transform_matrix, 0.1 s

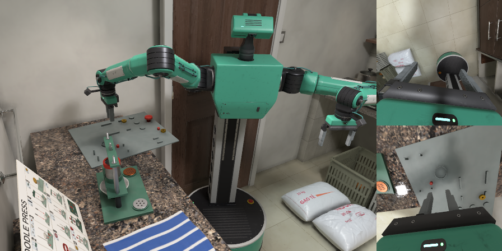R 159 -664 163, 0 0 -100, -89 -46 0, 34. L 448 317 188, 0 0 -100, 0 -100 0, 110. Base. Camera 1448 -392 814, -88 7 -47, 7 100 3
right matrix: 0.457 -0.889 -0.004 0.159 -0.889 -0.457 0.001 -0.664 -0.003 0.003 -1.000 0.163; gripper: 0.034
left matrix: 1.000 0.001 -0.003 0.448 0.001 -1.000 -0.001 0.317 -0.003 0.001 -1.000 0.188; gripper: 0.110
base: 0.000 0.000 0.000

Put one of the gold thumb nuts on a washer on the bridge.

right matrix: 0.480 -0.877 -0.011 0.114 -0.877 -0.480 -0.001 -0.671 -0.005 0.010 -1.000 0.139
left matrix: 1.000 0.001 -0.002 0.448 0.001 -1.000 0.000 0.317 -0.002 0.000 -1.000 0.188
